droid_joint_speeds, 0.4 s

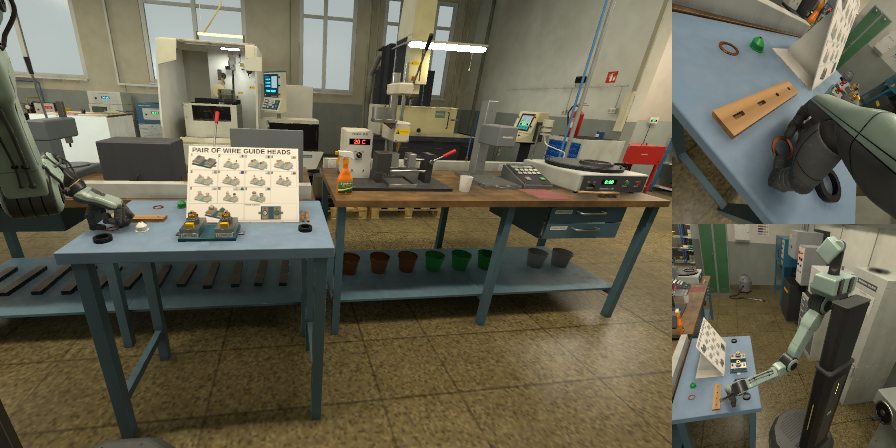R joints -90 25 71 -37 -100 95, 201 544 858, 0 0 -100, 99 -17 0, 19, tips 23 29 129, 23 82 131, 8 52 84, -13 49 74. Torso joints 733. Base. Camera 221 -726 1320, 56 75 -37, 81 -58 5

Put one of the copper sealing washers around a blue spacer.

[0.00, 0.00, 0.02, 0.00, -0.02, -0.01, 0.96, 0.000, 0.000, 0.000, 0.000, 0.000, 0.000, 0.000, 0.003, -0.010, 0.000, 0.003, -0.011, 0.000, 0.000, 0.000, 0.000]
